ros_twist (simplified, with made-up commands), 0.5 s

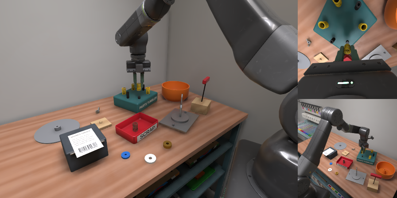R 641 -247 133, 0 0 -100, -71 -70 0, 20. Base. Camera 183 348 402, 50 -76 -42, -83 -56 0

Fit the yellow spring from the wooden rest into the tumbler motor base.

twist: {linear: {x: 0.000, y: -0.001, z: -0.088}, angular: {x: 0.00, y: 0.00, z: 0.00}}
gripper: {position: 0.000}
cmd_vel: {linear: {x: 0.000, y: 0.000}, angular: {z: 0.000}}
